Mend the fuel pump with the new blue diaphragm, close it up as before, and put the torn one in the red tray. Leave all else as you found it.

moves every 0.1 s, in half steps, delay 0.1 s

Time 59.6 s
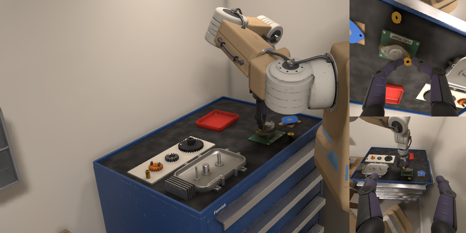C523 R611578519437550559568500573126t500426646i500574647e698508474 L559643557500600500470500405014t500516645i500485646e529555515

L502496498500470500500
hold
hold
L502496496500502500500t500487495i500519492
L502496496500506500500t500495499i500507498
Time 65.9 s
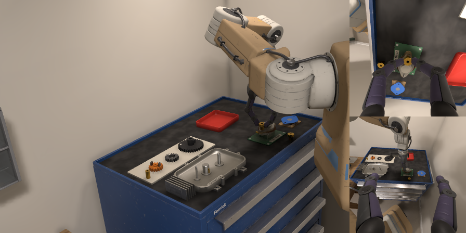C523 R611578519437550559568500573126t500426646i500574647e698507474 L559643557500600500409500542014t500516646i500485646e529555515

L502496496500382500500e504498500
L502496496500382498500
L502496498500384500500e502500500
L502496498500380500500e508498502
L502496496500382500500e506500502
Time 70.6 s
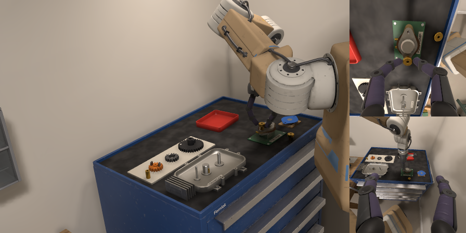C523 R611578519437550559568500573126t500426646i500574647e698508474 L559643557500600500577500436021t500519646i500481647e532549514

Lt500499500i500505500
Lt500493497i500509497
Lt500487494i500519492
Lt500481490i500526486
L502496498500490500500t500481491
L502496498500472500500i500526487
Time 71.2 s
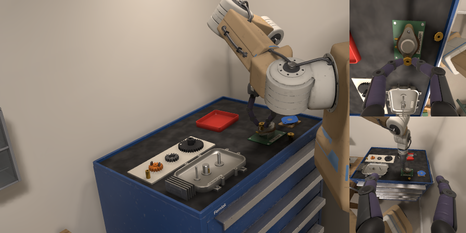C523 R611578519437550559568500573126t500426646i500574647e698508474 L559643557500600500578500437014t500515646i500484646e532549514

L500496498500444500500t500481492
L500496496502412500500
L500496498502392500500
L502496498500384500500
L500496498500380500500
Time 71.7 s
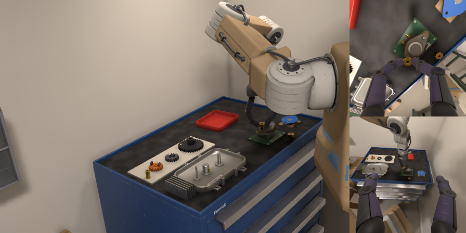C523 R611578519437550559568500573126t500426646i500574647e698508474 L559643557500600501600500502014t500515646i500485646e530552514

L500496496500382500500e500512504
L500496496500384500500
L500496496500380500500e506500502
L500496496500382500500
L500496496500380500500e510496502
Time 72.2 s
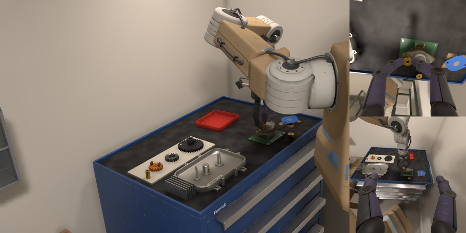C523 R611578519437550559568500573126t500426646i500574647e698508474 L559643557500600500545500589014t500515646i500485646e529555515

L500496496500384500500
L502496496500382500500e508498502
L502496496500382500500
L502496496500380500500e508498502
L500496496500382500500e508498502
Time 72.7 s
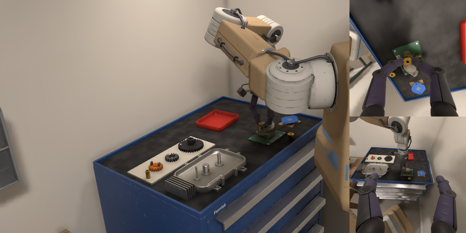C523 R611578519437550559568500573126t500426646i500574647e698508474 L559643557500600500444499583014t500515646i500485646e529555515

L502496496500382500500e506500502
L502496496500382500500e504498500
L502496496500382498500
L502496496500382500500e506502502
L502496496500384500500
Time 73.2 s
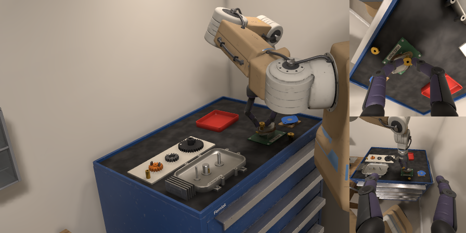C523 R611578519437550559568500573126t500426646i500574647e698508474 L559643557500600500400500490014t500515646i500485646e529555515

L502496496500380500500e506500502
L502496498500380498500e504498500
L502496498500382500500e504498500
L502496496500382500500e506500502
L502496496500406500500
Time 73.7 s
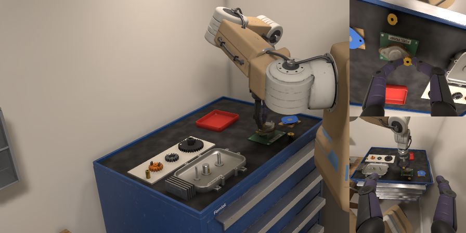C523 R611578519437550559568500573126t500426646i500574647e698508474 L559643557500600500461500408014t500515646i500484646e529555515

L502496498502454500500
hold
L502496498500498500500
hold
hold
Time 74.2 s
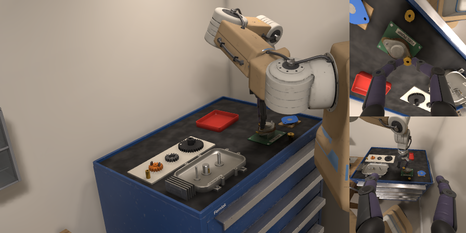C523 R611578519437550559568500573126t500426646i500574647e698508474 L559643557500600500492500400014t500515646i500485646e529555515

L502496498502502500500t500490496i500514495
L502496498502506500500t500499500i500501500
L502496498500520500500t500502500i500498500
L502496496500540500500t500504500i500496500e510488500
L502496496500572502500t500505499i500495499
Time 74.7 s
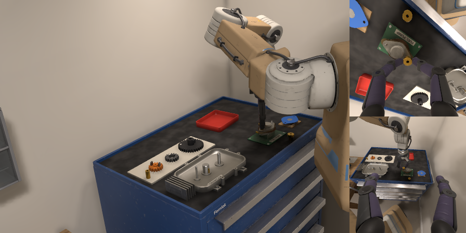C523 R611578519437550559568500573126t500426646i500574647e698508474 L559643557500600500482500402019t500518647i500483647e529555515

L500496496500602502500t500505499i500495500
L502496496500614500500t500503500i500497500
L502494496500618500500
L500496498500616500500e508496500
L500496498500620500500
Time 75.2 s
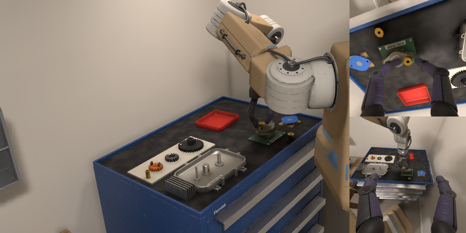C523 R611578519437550559568500573126t500426646i500574647e698508474 L559642557500600500410500456028t500523646i500478646e531551514

L502498498500620500500e502510504
L502496496500618500500
L500498496500618500500e504502502
L500496496500618502500e506502502
L502496498500618502500
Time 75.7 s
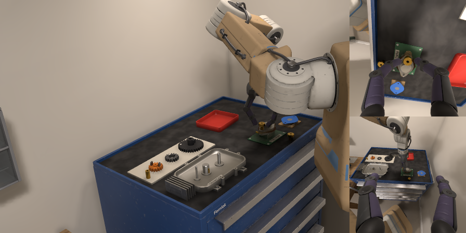C523 R611578519437550559568500573126t500426646i500574647e698508474 L559642557500600500419500559028t500523646i500478646e531551514

L502498498500618500500e504502502
L502498498500620500500e500506502
L500498496500616500500
L500496496500620500500e504504502
L502496498502618500500
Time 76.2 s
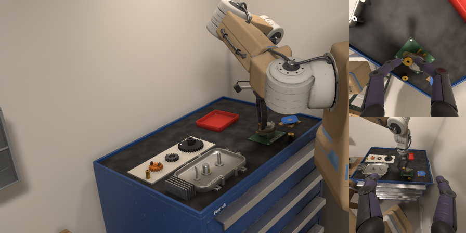C523 R611578519437550559568500573126t500426646i500574647e698508474 L559642557500600500513500599028t500523646i500478646e531551514

L502498498502618500500e502504502
L502496498500618500500e504504502
L502498496500620500500
L502498496500618500500e504504502
L502496496500616500500
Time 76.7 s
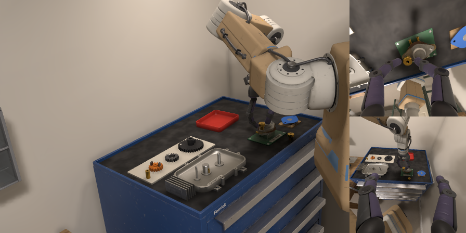C523 R611578519437550559568500573126t500426646i500574647e698508474 L559642557500600500593500536028t500523646i500478646e531550514

L500498496500618500500e504506504
L500498498502618500500
L500500498500612500500
L502498498500572500500
L502496496500528500500
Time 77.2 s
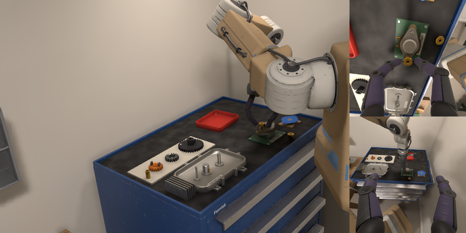C523 R611578519437550559568500573126t500426646i500574647e698508474 L559643557500600500580500440028t500523646i500478646e532550514

L502496496
hold
Lt500495500i500504500
hold
Lt500495500
L502496498t500495500i500504500
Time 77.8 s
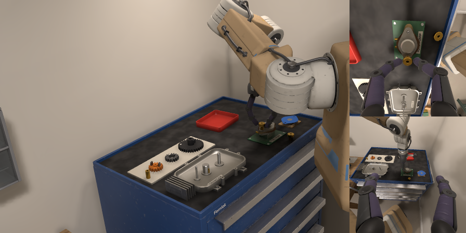C523 R611578519437550559568500573126t500426646i500574647e698508474 L559643557500600500577500436022t500519646i500480646e532549514

Lt500495500i500504501
Lt500500499i500501501
Lt500495498i500506498
Lt500490496i500514494
L502498498500496500500t500486494i500519491
L502498498500480500500
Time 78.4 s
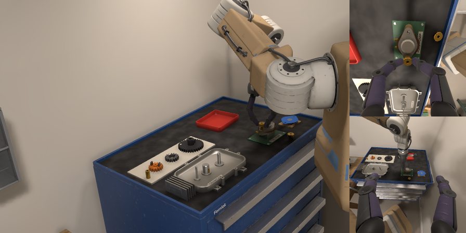C523 R611578519437550559568500573126t500426646i500574647e698508474 L559643557500600500577500436016t500516646i500484646e532549514

L502496496502458500500t500486494i500518492
L500496496502426500500t500487495
L500496498500398500500
L502496498500384500500
L502496496500380500500
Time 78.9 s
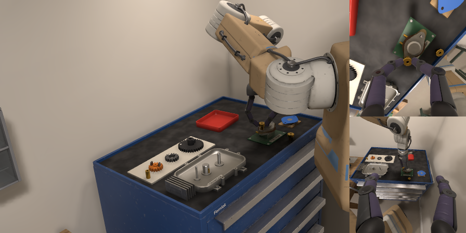C523 R611578519437550559568500573126t500426646i500574647e698508474 L559643557500600500600500491015t500516646i500484646e531552514

L502496496500382500500
L500496498500384500500e504510504
L502496496500382500500e506502502
L502496496500382500500e508498502
L502496496500380500500e506500502
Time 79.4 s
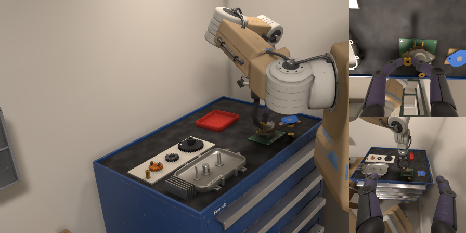C523 R611578519437550559568500573126t500426646i500574647e698508474 L559643557500600500555500583015t500515646i500484646e529555515

L502496496500382500500e506502502
L502496496500384500500e506502502
L502496496500382500500e504502502
L502496496500382500500e506500502
L502496496500384500500e506502502
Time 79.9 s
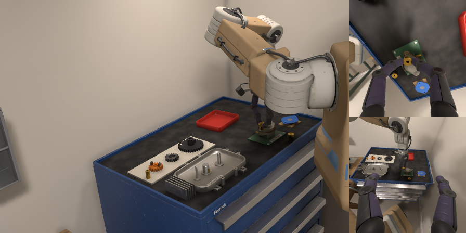C523 R610578519437550559568500573126t500426646i500574647e698508474 L559643557500600500453500588015t500515646i500484646e529555515

L504496496500382500500e508500502
L502496498500382500500
L502496498500380500500e504504502
L502498496500382500500e504498500
L504496498502380500500
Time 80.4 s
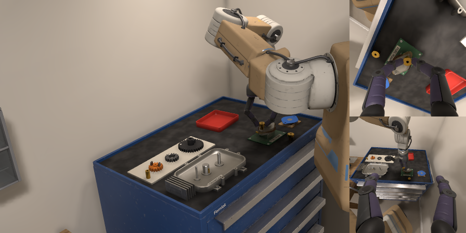C523 R610578519437550559568500573126t500426646i500574647e698508474 L559643557500600500400500500015t500515646i500484646e529555515

L502496498502382500500e504502502
L502496498500380498500e506498502
L502496498500380500500e506496500
L502498496500382500500e502500500
L502496496500390500500e506500502
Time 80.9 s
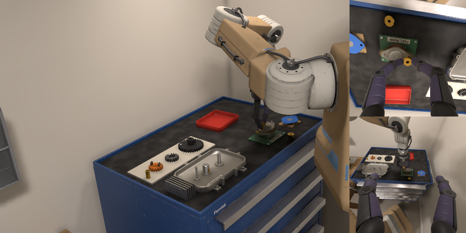C523 R611578519437550559568500573126t500426646i500574647e698508474 L559643557500600500452500412015t500516646i500484646e530555515

L502492498500430500500
L502488498502474500500
L500484498
L500480498
L502478496500500500500
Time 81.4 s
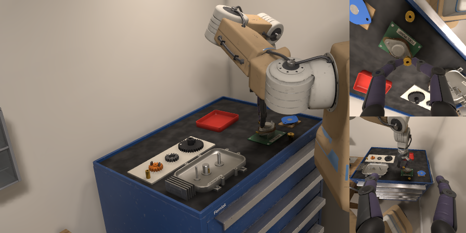C523 R611578519437550559568500573126t500426646i500574647e698508474 L559641557500600501492501400015t500516646i500484646e529554514

L502480496
L502486496
hold
hold
hold
L504496494500524500500
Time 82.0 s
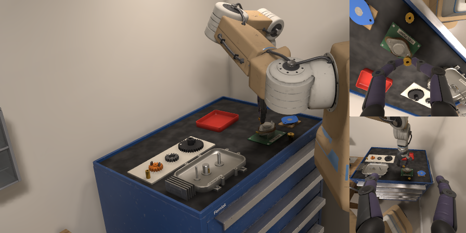C523 R611578519437550559568500573126t500426646i500574647e698508474 L559638557500600500492500400015t500516646i500484646e529552514

L510496490500552500500
L515496485500578500500
L517496483500596500500e512480497
L517498481500608500500
L517496481500608502500
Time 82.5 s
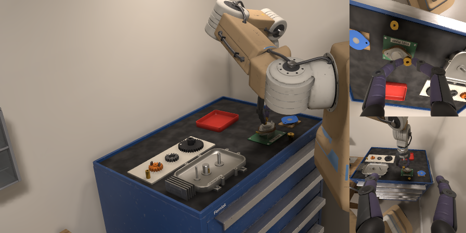C523 R611578519437550559568500573126t500426646i500574647e698508474 L561638555500600500443500418015t500516646i500484646e530550513

L519498481500606500500
L519498483498608500500
L517500485500606500500
L515502485500608500500e508498502
L515504485500608500500e504506504
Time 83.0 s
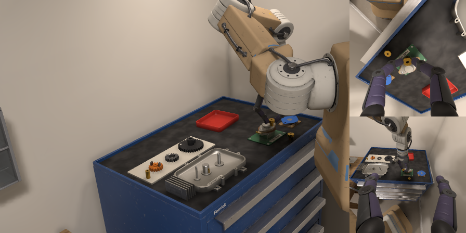C523 R611578519437550559568500573126t500426646i500574647e698508474 L566638551500600500400500502015t500516646i500484646e533545512

L515506485500610500500
L513508485500610500500e508504504
L513508487500608500500e508506504
L511512488500608500500e508506504
L508514490500606500500e506510506
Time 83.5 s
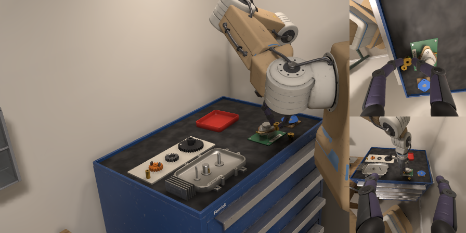C523 R611578519437550559568500573126t500426646i500574647e698508474 L569640547500600500447500585015t500516646i500484646e533546513

L508514490500610500500e506512506
L511516488502610500500e504514506
L509518488502608500500e508512506
L508518490500608500500e506516508
L506518492500608500500e508512506
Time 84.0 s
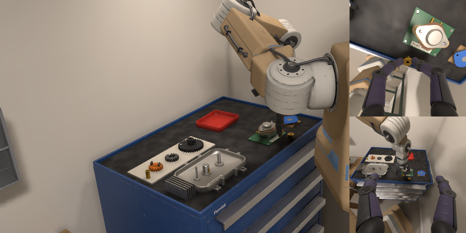C523 R611578519437550559568500573126t500426646i500574647e698508474 L571645545500600500541500591015t500516646i500484646e534548514

L506518492500602500500e504516506
L504516494500568500500e502518506
L504516496500530500500e500518506
L502518496
L502516496500502500500
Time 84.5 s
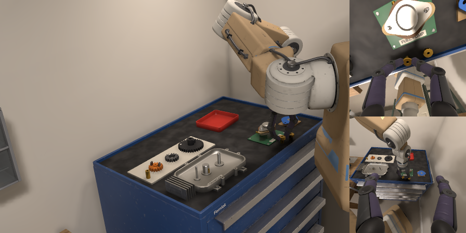C523 R611578519437550559568500573126t500426646i500574647e698508474 L572651544500600500590500543015t500516646i500484646e535552516

hold
hold
hold
Lt500490497i500514495
Lt500497499i500505499
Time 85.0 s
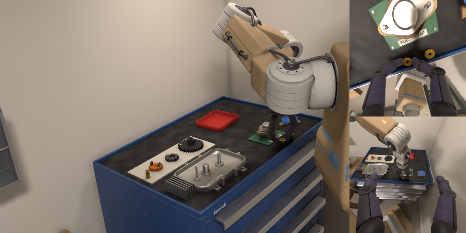C523 R611578519437550559568500573126t500426646i500574647e698508474 L572653544500600500591500542015t500515646i500484646e535554516

Lt500501500i500499500
Lt500503500i500497500
Lt500505500i500495500
Lt500515500i500486500
Lt500512500i500489500
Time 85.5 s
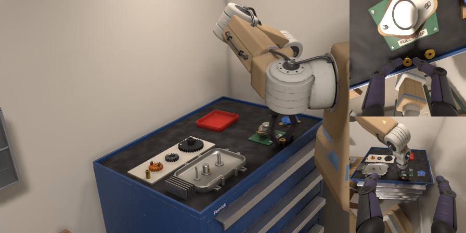C523 R611578519437550559568500573126t500426646i500574647e698508474 L572653544500600500591500542023t500520646i500480646e535554516

hold
hold
hold
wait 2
L500494498
L500484498502500500500
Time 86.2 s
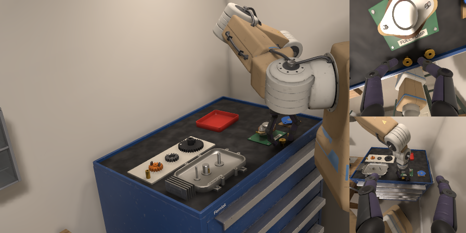C523 R611578519437550559568500573126t500426646i500574647e698508474 L572653544500600500591500542044t500531646i500470646e535554516

L500470500506504500500
L496458506524514499500
L492450510542526498500
L487452515552532500500
L485460521554532502500
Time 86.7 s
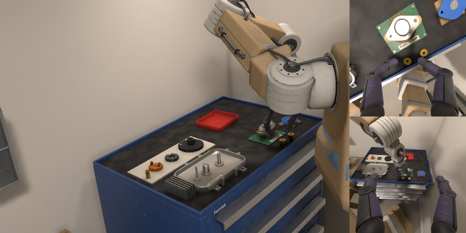C523 R611578519437550559568500573126t500426646i500574647e698508474 L571644547502598521595492529044t500531646i500470646e530548512

L485472527556530507500e457512486
L480484535558530509500
L478494541557530513500e452554496
L480502541553526514500e448572494
L485512529546518512500e454574492
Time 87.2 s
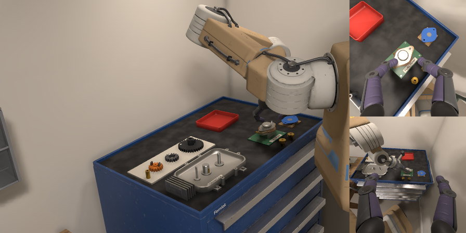C523 R611578519437550559568500573126t500426646i500574647e698508474 L566639557508576565600493496044t500531646i500470646e517552508

L489520514532510509500e461574486
L496522504518504505500e468564491
L500520500e482540491
L502518498e488528493
L502516498
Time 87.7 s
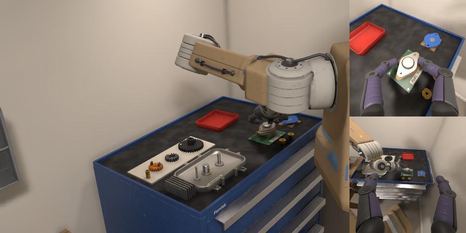C523 R610578519437550559568500573126t500426646i500574647e698508474 L564644561508563577599500489044t500531646i500470646e509568506

hold
L502500496
hold
hold
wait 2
L504496498
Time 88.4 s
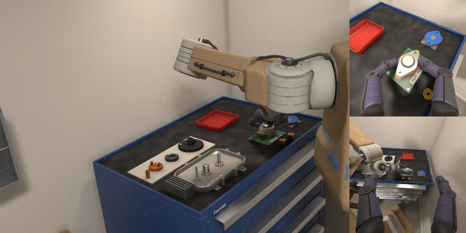C523 R611578519437550559568500573126t500426646i500574647e698508474 L564647561509563577599500489044t500531646i500470646e507570506

hold
hold
hold
L502498498t500495500i500504500
hold
L502498498t500495500i500504500
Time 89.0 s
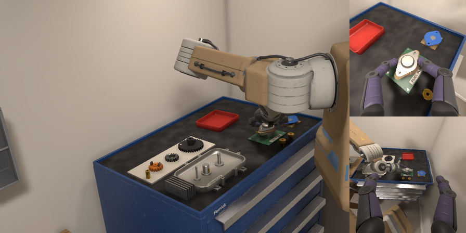C523 R611578519437550559568500573126t500426646i500574647e698508474 L564647561509563577599500489040t500528646i500471646e508570506

Lt500495500i500504500
Lt500495500i500504500
Lt500495500i500504500
Lt500499500i500504500
Lt500497499
Lt500492497i500511497
Lt500487495i500518494
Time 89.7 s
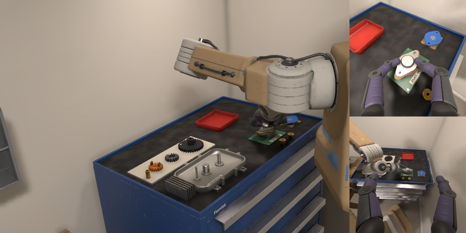C523 R611578519437550559568500573126t500426646i500574647e698508474 L564647561509563577599500489030t500523646i500476647e508571506

L504494498t500486495i500519493
L502490498t500491497i500513496
L502486498t500494498i500508497
L502482498
L502482498
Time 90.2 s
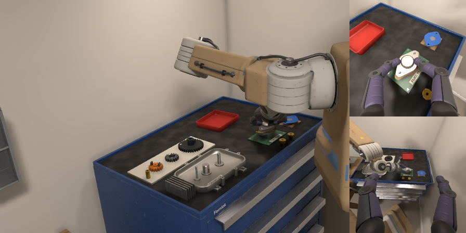C523 R610578519437550559568500573126t500426646i500574647e698508474 L564645561509563577599500489029t500522646i500476647e508570506

L502482498
L502484498i500510497
L502482498500500502500t500493498i500512497
L504482498t500491498i500514496
Lt500490497i500516495
